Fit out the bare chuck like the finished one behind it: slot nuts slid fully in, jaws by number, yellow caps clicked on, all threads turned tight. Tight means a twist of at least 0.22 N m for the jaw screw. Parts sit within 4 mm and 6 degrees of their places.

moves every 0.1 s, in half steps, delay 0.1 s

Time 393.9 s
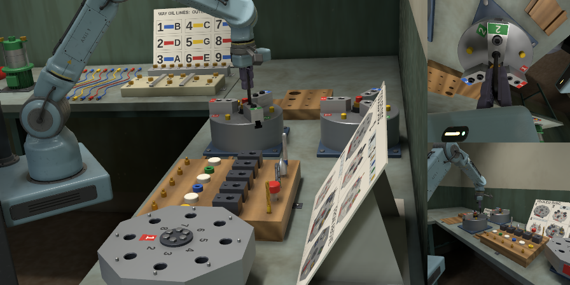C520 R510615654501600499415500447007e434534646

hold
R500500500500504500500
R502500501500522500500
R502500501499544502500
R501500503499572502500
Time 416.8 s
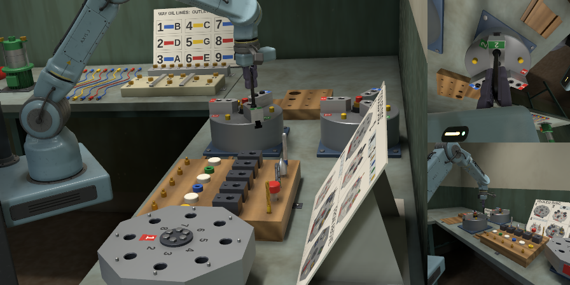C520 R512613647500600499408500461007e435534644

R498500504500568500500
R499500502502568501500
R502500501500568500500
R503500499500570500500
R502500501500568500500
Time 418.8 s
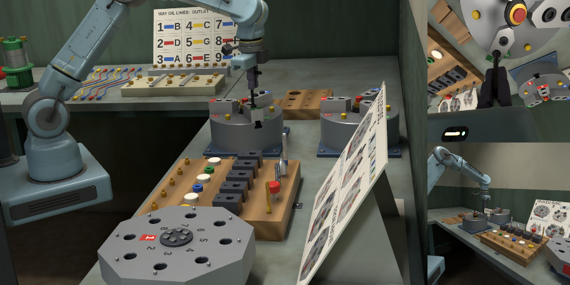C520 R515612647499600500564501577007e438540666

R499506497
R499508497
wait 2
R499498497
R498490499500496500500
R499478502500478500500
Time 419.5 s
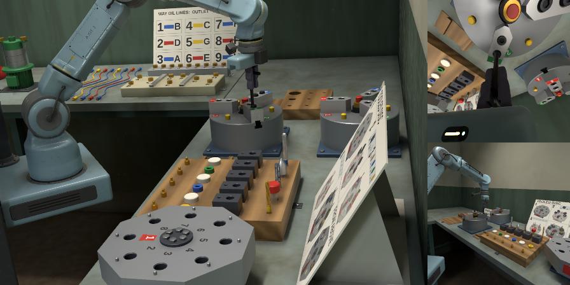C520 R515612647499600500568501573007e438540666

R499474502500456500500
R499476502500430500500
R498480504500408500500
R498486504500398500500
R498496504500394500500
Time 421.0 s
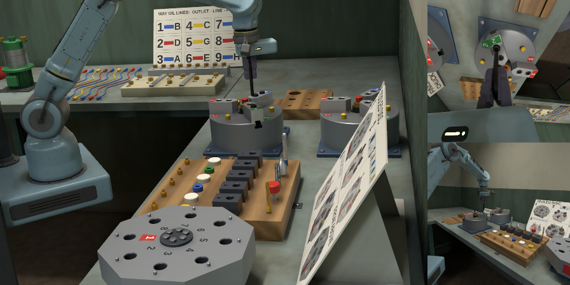C520 R512606647500600499403500476007e433533646

R500500496500418500500
R501500498500444500500
R500500500500470500500
R500500500500490500500
hold
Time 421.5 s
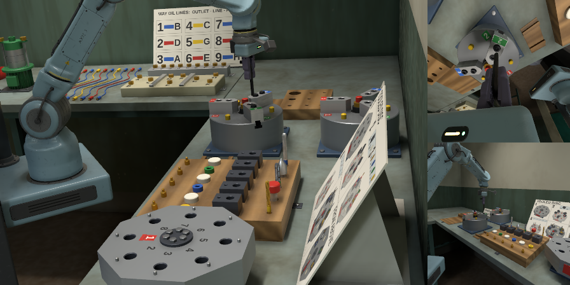C520 R512606647501600500437500422007e433533641

hold
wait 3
R499512502500540500500
R499524502500572500500
R501528503500550500500
R500522500500518500500
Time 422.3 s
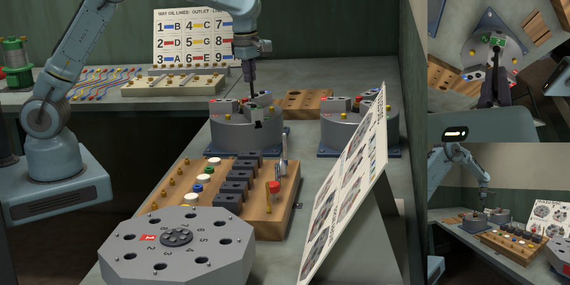C520 R512609647500600499419500441007e434534643

R500516500
R500512500
R500508500500508500500
R500504500500516500500
R501504503500520500500
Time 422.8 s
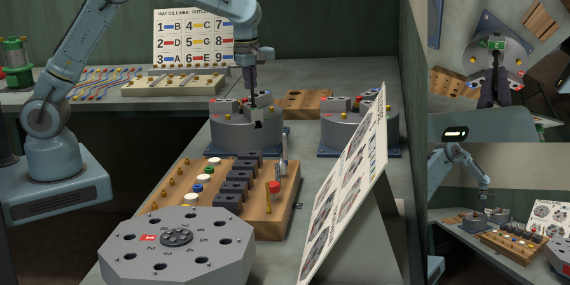C520 R512613647500600499413500450007e435534644

R501506503500520500500
R500506500502506501500
R500508500502490501500
hold
R500508500500496500500
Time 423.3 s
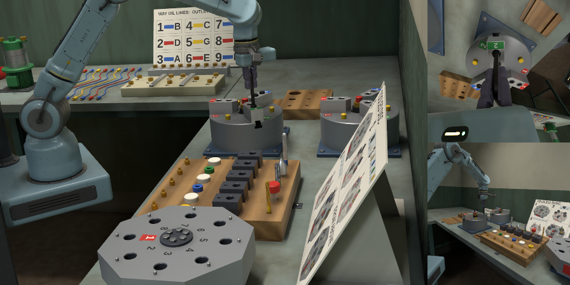C520 R512613647501600500410500457007e435534644

hold
hold
R502506501499498502500
R501502503499494502500
R499502502502488501500
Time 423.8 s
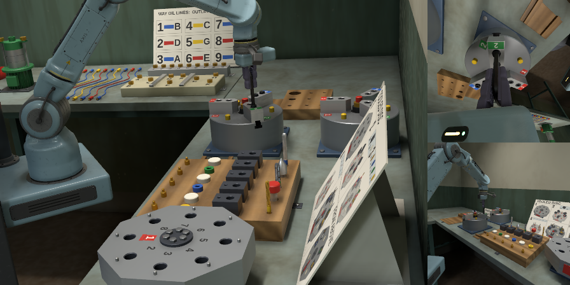C520 R512613647500600499411500455007e435534644

R498502499502484501500
R499502497500494500500
R499502497500506500500
R501502498500516500500
R503502499500522500500
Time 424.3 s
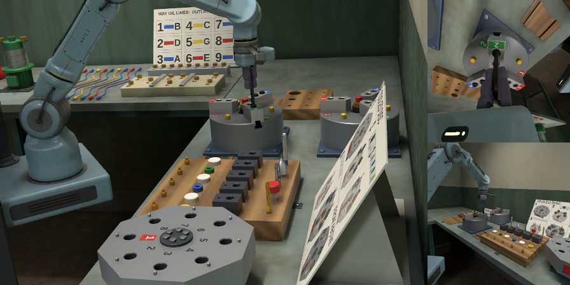C520 R512613647501600500413500450007e434534644

hold
R502502501500502500500
R501502503500488500500
R501502503500480500500
R499502502500482500500
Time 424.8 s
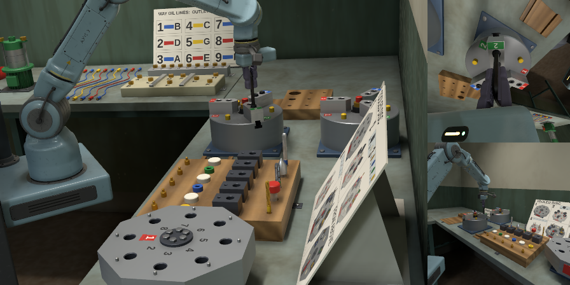C520 R512613647500600500410500456007e435534644

R497502501500490500500
R496502498500504500500
R499502497500516500500
R501502498501520503500e504502511
R503502499500516500500
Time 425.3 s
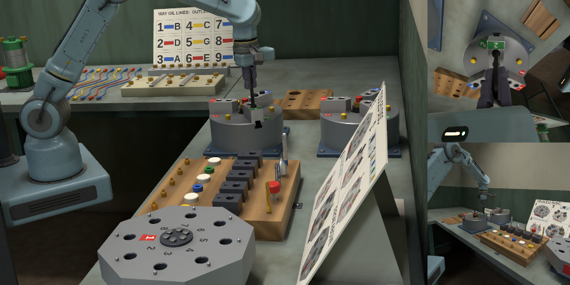C520 R512613647500600500411500455007e435534644

R502504501500500500500
R502508501500488500500
R502508501500490500500
hold
hold
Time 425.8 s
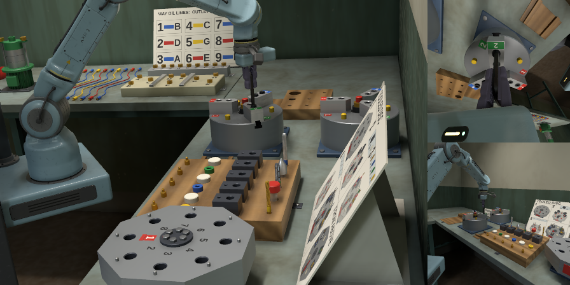C520 R512613647500600499411500454007e435534645

R501504503
R501502503500496500500
R499502502500484500500
R498502499500476500500
R498502499500490500500
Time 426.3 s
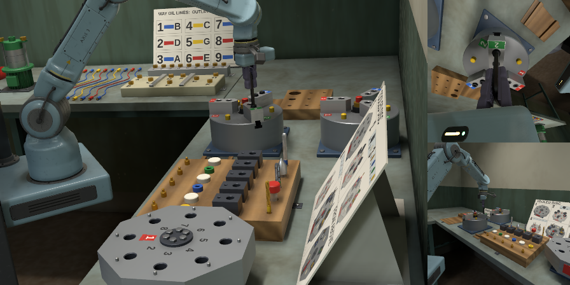C520 R512613647501600499415500447007e435534645

R499502497502512501500
R501502498502528501500
R503502499499534502500
R504502502499522502500
R504502502500504500500
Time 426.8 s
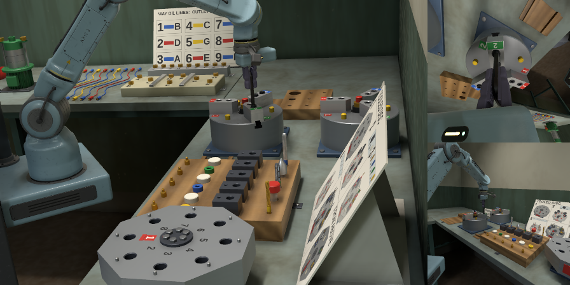C520 R512613647500600500408500462007e435534645

R501502503501482498500
R501502503498466499500
R497502501500470500500
R496502500500484500500
R496502498500506500500
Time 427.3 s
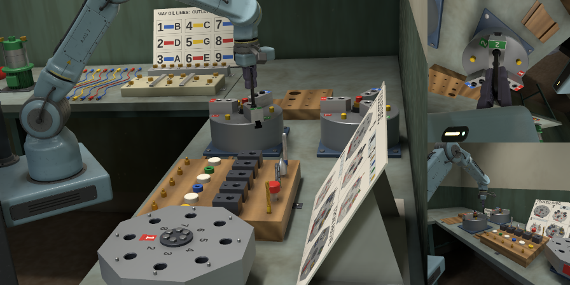C520 R512613647501600499416500445007e434534644

R497500496502526501500
R500500496501534503500
R502502496499528502500
R505502503500506500500
R505502503500484500500
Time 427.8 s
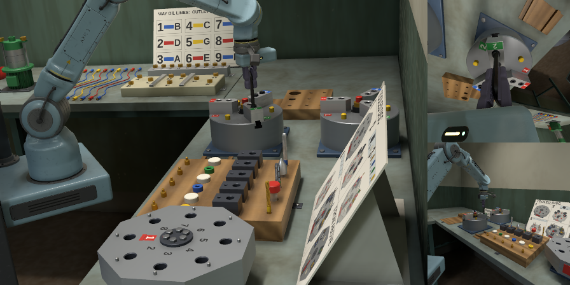C520 R512613647500600500407500463007e435534645

R503502504500470500500
R498502504500468500500
R496502504
R495502502500502500500
R496502500500522500500
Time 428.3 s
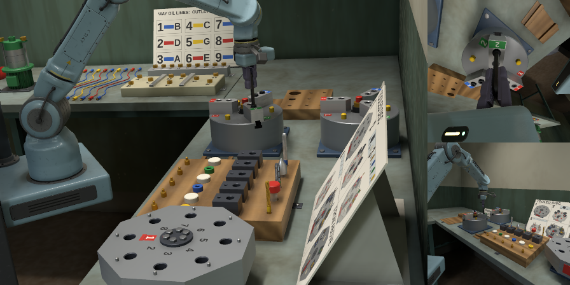C520 R512613647500600499416500446007e435534644

R495502497502532501500
R499504497501514503500
R501506498499492502500
R504508500
R503508499500496500500
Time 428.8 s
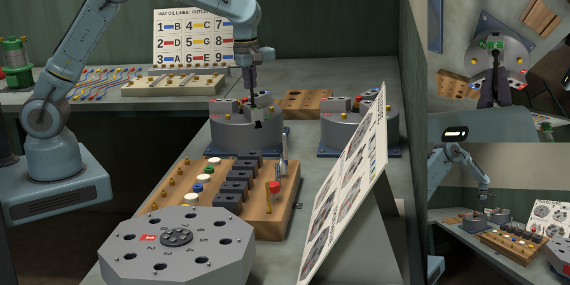C520 R512613647500600499411500455007e435534645

hold
hold
R504504502500530500500
R505502503500562500500
R504502504501570498500
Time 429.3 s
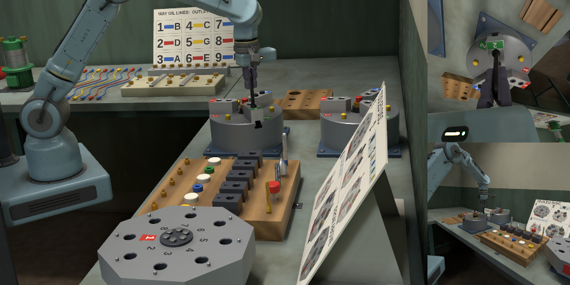C520 R512613647500600499403499475007e435535646

R503502504501568498500
R503502504500570500500
R503502504500570500500
R501502503500568500500
R501502503502570501500e502504523
